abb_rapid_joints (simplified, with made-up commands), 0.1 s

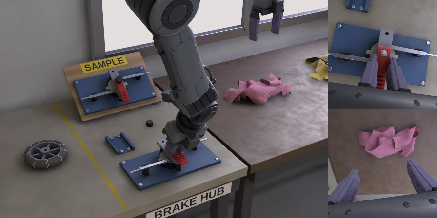R joints 31 -10 -16 57 -36 -89 -141, 553 -26 237, 0 0 -100, 28 -96 0, 94. L joints 1 59 -71 90 14 -30 -100, 292 392 67, 48 6 -87, 12 -99 0, 22. Torso joints 725. Base. Camera -606 781 759, 80 -32 -50, -37 -93 0
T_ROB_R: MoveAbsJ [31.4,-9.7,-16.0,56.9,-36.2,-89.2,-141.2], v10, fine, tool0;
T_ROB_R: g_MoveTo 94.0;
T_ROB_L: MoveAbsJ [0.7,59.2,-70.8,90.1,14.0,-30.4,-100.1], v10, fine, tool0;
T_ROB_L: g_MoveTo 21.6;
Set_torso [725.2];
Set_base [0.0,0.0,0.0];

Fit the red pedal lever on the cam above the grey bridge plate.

T_ROB_L: MoveAbsJ [0.6,59.0,-70.7,89.9,14.0,-30.6,-99.9], v10, fine, tool0;
T_ROB_L: g_MoveTo 33.6;
Set_base [0.0,0.2,0.0];
